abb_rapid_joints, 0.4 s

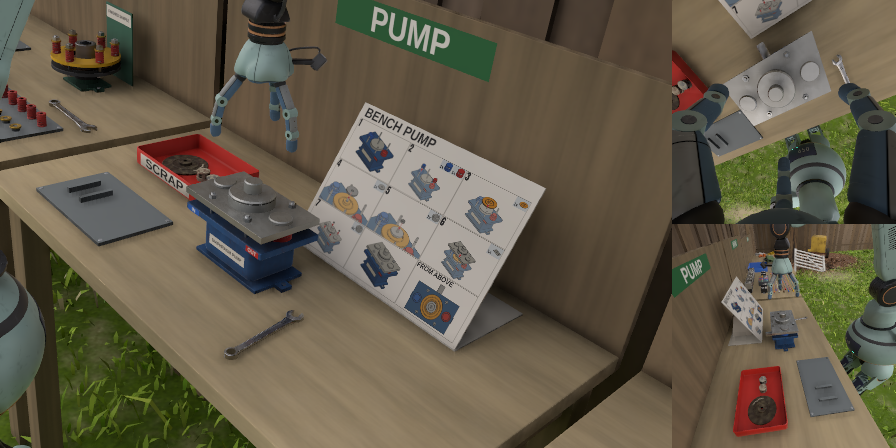R joints 13 9 98 2 65 134, 444 -99 276, 1 0 -100, -84 -54 -1, 133, tips 0 -75 147, 65 37 148, -64 37 148. Torso joints 287. Base. Camera -324 -1022 758, 64 60 -48, 73 -68 12
MoveAbsJ [12.9,9.2,97.9,1.7,65.1,134.1], vmax, fine, tool0;
g_MoveTo 132.8;
Set_thumb [0.0,-74.8,147.4];
Set_index [64.7,36.9,147.9];
Set_middle [-64.1,36.9,147.5];
Set_torso [287.5];
Set_base [0.0,0.0,0.0];

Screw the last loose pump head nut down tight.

MoveAbsJ [12.4,-4.1,110.0,1.5,66.7,134.7], vmax, fine, tool0;
g_MoveTo 142.1;
Set_thumb [0.0,-83.0,146.2];
Set_index [71.0,40.7,146.8];
Set_middle [-70.5,40.8,146.6];
